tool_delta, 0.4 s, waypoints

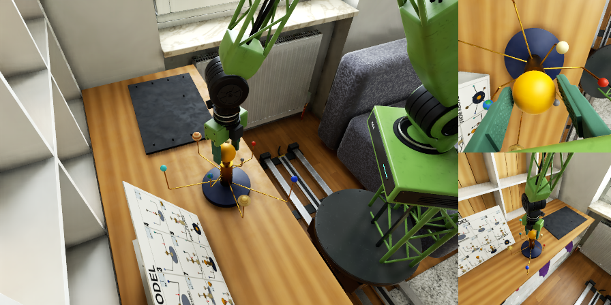R -2 623 543, 0 100 0, 69 0 72, 61. Base. Camera 786, 1 75 66, 100 -1 0

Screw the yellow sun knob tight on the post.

R500500500500500426500 B500500500
